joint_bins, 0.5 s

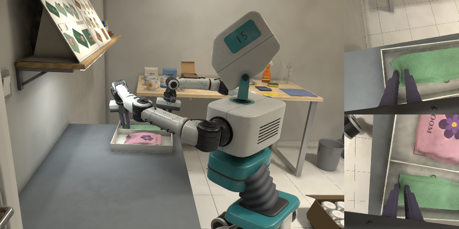R joints 99 14 -92 73 96 -86 -78, 546 -30 23, 9 8 -99, 67 73 12, 14. L joints 94 12 -87 33 101 -81 -23, 684 125 26, 16 -28 -95, -69 -71 10, 15. Torso joints 193. Base. Camera -525 1029 632, 65 -68 -33, -71 -70 5

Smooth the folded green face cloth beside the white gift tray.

128 127 128 126 128 128 128 27 128 127 128 126 128 128 127 30 128 128 128 128
